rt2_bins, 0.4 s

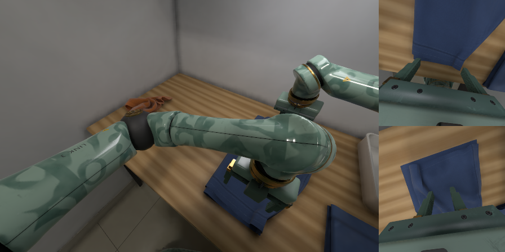R 587 -311 889, 13 -22 -97, -59 -80 11, 40. L 322 -123 891, -1 -1 -100, -51 -86 1, 100. Base. Head 7 47. Camera 194 9 1259, 67 8 -74, 12 -99 0

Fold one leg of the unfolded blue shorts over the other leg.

0 168 142 114 110 125 140 163 128 128 128 128 128 128 23 128 128 128 128 128
